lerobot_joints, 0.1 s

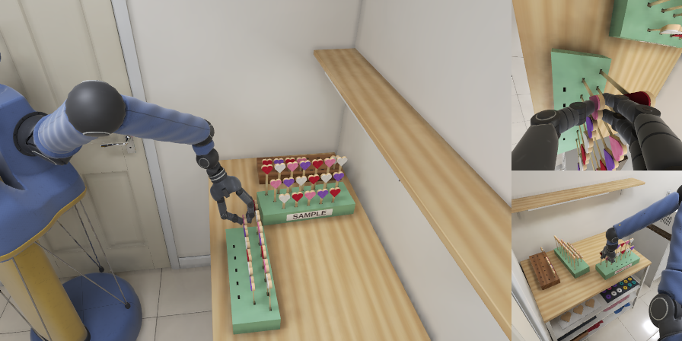R joints 28 130 -57 130 -58 -15 158, 280 -845 176, 3 -48 -87, 61 -68 40, 7, tips 0 -14 175, 15 16 179, -15 16 179. Torso joints 697. Base. Camera -531 -1324 1119, 70 37 -61, 47 -88 0
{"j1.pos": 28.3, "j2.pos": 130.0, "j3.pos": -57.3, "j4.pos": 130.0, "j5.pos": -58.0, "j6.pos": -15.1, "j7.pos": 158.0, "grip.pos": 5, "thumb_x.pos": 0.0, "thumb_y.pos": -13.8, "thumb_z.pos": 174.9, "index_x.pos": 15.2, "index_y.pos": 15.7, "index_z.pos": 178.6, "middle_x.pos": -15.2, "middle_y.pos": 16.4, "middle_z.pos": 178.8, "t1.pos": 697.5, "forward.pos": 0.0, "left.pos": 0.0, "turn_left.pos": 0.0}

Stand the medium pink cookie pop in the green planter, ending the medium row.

{"j1.pos": 28.5, "j2.pos": 129.9, "j3.pos": -57.8, "j4.pos": 130.4, "j5.pos": -57.5, "j6.pos": -16.4, "j7.pos": 158.1, "grip.pos": 0, "thumb_x.pos": 0.0, "thumb_y.pos": -8.4, "thumb_z.pos": 173.3, "index_x.pos": 15.2, "index_y.pos": 7.4, "index_z.pos": 175.1, "middle_x.pos": -15.2, "middle_y.pos": 4.4, "middle_z.pos": 174.8, "t1.pos": 697.5, "forward.pos": 0.0, "left.pos": 0.0, "turn_left.pos": 0.0}
